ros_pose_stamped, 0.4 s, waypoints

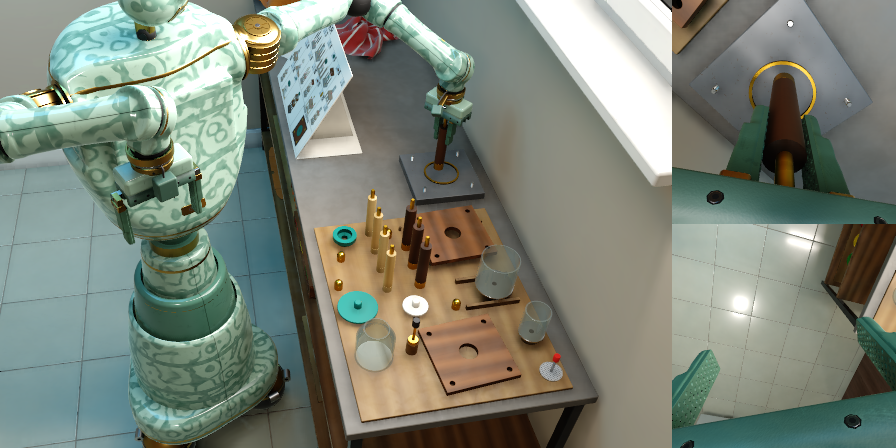R 430 -180 489, 1 0 -100, 0 100 0, 110. L 255 666 169, 0 0 -100, -98 -19 0, 25. Base. Camera 1249 -489 1314, -55 45 -70, 61 79 3
right_pose: {position: {x: 0.4301, y: -0.1804, z: 0.4891}, orientation: {x: 0.000, y: 1.000, z: -0.002, w: 0.003}}
right_gripper: {position: 0.1100}
left_pose: {position: {x: 0.2550, y: 0.6657, z: 0.1687}, orientation: {x: -0.770, y: 0.638, z: -0.001, w: 0.002}}
left_gripper: {position: 0.0254}
base: {forward: 0.0000, left: 0.0000, turn_left: 0.000}

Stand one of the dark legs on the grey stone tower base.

right_pose: {position: {x: 0.4302, y: -0.1808, z: 0.4890}, orientation: {x: 0.000, y: 1.000, z: -0.002, w: 0.002}}
left_pose: {position: {x: 0.2311, y: 0.7275, z: 0.1692}, orientation: {x: -0.895, y: 0.446, z: -0.001, w: 0.000}}
left_gripper: {position: 0.0138}
base: {forward: -0.0001, left: 0.0001, turn_left: 0.000}
